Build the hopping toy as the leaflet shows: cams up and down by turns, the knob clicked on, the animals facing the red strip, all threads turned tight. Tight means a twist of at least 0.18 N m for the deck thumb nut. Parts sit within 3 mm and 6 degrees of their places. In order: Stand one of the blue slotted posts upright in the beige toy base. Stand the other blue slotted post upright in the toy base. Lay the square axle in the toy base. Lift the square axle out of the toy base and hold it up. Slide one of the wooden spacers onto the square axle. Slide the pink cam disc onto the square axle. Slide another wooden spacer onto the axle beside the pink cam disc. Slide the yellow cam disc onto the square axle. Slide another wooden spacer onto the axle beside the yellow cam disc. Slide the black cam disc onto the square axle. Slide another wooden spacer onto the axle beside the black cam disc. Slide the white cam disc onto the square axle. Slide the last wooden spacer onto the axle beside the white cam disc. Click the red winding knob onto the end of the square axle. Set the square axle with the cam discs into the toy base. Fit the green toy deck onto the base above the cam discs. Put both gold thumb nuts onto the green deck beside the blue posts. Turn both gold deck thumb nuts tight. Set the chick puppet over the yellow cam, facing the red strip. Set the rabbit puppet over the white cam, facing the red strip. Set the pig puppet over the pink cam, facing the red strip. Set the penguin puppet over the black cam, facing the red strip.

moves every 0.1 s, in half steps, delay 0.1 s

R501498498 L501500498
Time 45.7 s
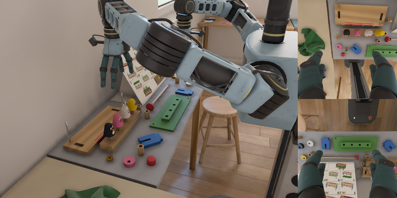C528 R533591521500600500464500407112t519434631i519566631m481566631r481434631e599548558 L470579441500600500536500593111t519566631i519434631m481434631r481566631e505537374

R500500498
R494502501501500506500
R483508504505498511500
R469512508509496520500
R454518514513492528500
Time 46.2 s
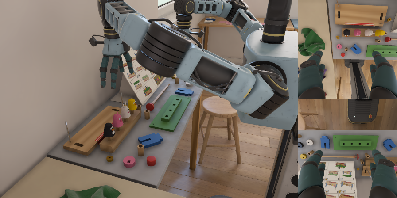C528 R532592521497600501464500407112t519434631i519566631m481566631r481434631e599548558 L470579441500600500536500593111t519566631i519434631m481434631r481566631e505537374

R439520520518488537500
R427520522521484542500
R418518525527480549500 L502498500
R412512526531474556500
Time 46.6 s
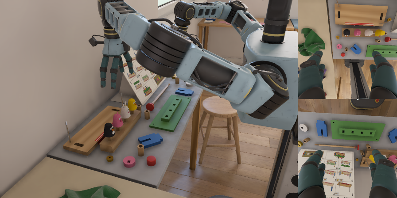C528 R522595525478597509470502405112t519434631i519566631m481566631r481434631e599550559 L470579441500600500536500593111t519566631i519434631m481434631r481566631e505537374

R408504521536466561500
R410494510539456564500
R414482493544446567500
R422470468549436570500
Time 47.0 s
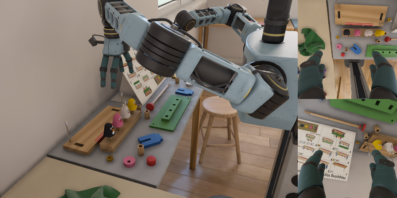C528 R504596529444581519486514402112t519434631i519566631m481566631r481434631e599554560 L470579441500600500536500593111t519566631i519434631m481434631r481566631e505537375

R438464441553428569500
R459458411555420571500
R482452381549412572500
R507444356532406570500e524526504
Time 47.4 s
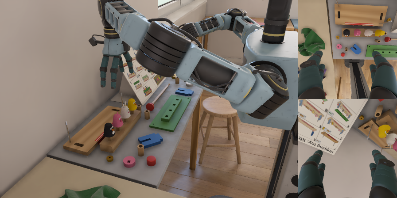C528 R491590520412546508514542411112t519434631i519566631m481566631r481434631e602559561 L470579441500600500536500593111t519566631i519434631m481434631r481566631e505537375

R530442350508402558500e523516502
R553450357497398538500e521510503
R578466375512396524500e521502501
R600490396542394518500e516496500
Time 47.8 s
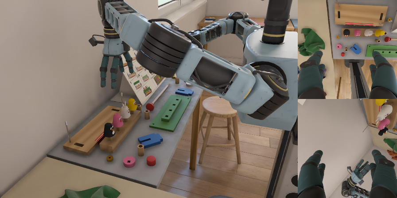C528 R494579495410513459540561432112t519434631i519566631m481566631r481434631e605563562 L470579441500600500536500593111t519566631i519434631m481434631r481566631e505537375

R615518424571396521500e514488499
R618552460592402520500e508488498
R613576505601412516500e507482496
R600588547605422507500
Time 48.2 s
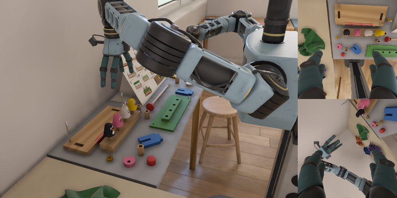C528 R513581479447527420557581489112t519434631i519566631m481566631r481434631e609561562 L470579441500600500536500593111t519566631i519434631m481434631r481566631e505537375

R587588585605434498500
R576578613601446493500
R564560630596458488500
R555542637589470484500
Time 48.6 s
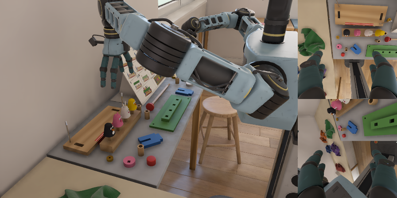C528 R530597491478572435544567559112t519434631i519566631m481566631r481434631e611559561 L470579441500600500536500593111t519566631i519434631m481434631r481566631e505537375

R546522635580480482500
R540506624572486482500e499478496
R535496607560492483500
R530490587548496486500
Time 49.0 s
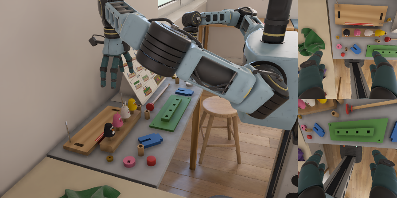C528 R539604516492596474537527589112t519434631i519566631m481566631r481434631e613557561 L470579441500600500536500593111t519566631i519434631m481434631r481566631e505537375

R522488564536498489500
R515490544525500492500
R510494522515500494500
hold
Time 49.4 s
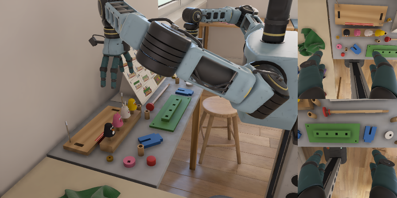C528 R543602529499600497536503593112t519434631i519566631m481566631r481434631e613556561 L470579441500600500536500593111t519566631i519434631m481434631r481566631e505537375

R502498500
hold
hold
hold
